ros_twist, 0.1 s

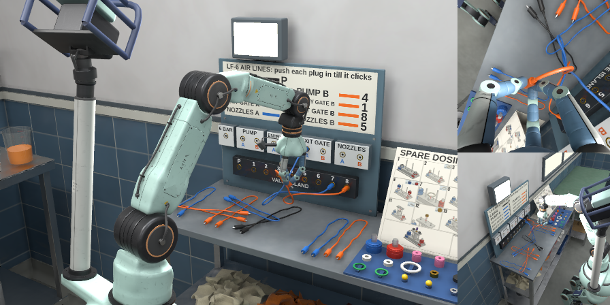R 517 -2 1044, 2 7 -100, 97 24 3, 4, tips 0 -20 144, 2 3 146, -7 1 147. Base. Camera -728 -995 1677, 67 67 -32, 70 -71 -3

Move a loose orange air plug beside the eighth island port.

twist: {linear: {x: 0.092, y: 0.014, z: 0.044}, angular: {x: -0.06, y: -0.54, z: 1.33}}
gripper: {position: 0.048}
thumb: {thumb_x: 0.000, thumb_y: 0.000, thumb_z: 0.000}
index: {index_x: 0.000, index_y: 0.000, index_z: 0.000}
middle: {middle_x: 0.000, middle_y: 0.000, middle_z: 0.000}
cmd_vel: {linear: {x: 0.000, y: 0.000}, angular: {z: 0.00}}
